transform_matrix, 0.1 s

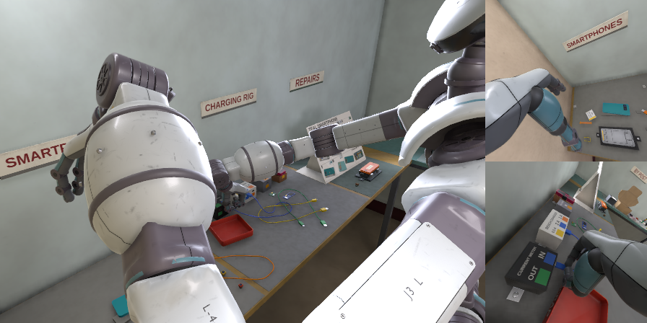R 691 -230 40, 6 2 -100, -37 -93 -4, 0, tips 23 51 133, 27 69 135, 9 56 79. L 620 414 489, 0 0 -100, -99 -17 0, 119, tips 22 14 152, 30 -130 154, 6 -130 154. Base. Camera 137 771 825, 41 -80 -44, -89 -46 0
right matrix: 0.927 -0.370 0.060 0.691 -0.372 -0.928 0.019 -0.230 0.049 -0.040 -0.998 0.040; gripper: 0.000; thumb: 0.023 0.051 0.133; index: 0.027 0.069 0.135; middle: 0.009 0.056 0.079
left matrix: 0.168 -0.986 -0.003 0.620 -0.986 -0.168 -0.004 0.414 0.003 0.003 -1.000 0.489; gripper: 0.119; thumb: 0.022 0.014 0.152; index: 0.030 -0.130 0.154; middle: 0.006 -0.130 0.154
base: 0.000 0.000 0.000

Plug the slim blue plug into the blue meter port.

right matrix: 0.927 -0.370 0.060 0.695 -0.372 -0.928 0.019 -0.231 0.049 -0.040 -0.998 0.039; thumb: 0.025 0.059 0.129; index: 0.028 0.061 0.131; middle: 0.009 0.056 0.078
left matrix: 0.168 -0.986 -0.005 0.621 -0.986 -0.168 -0.003 0.414 0.003 0.005 -1.000 0.488
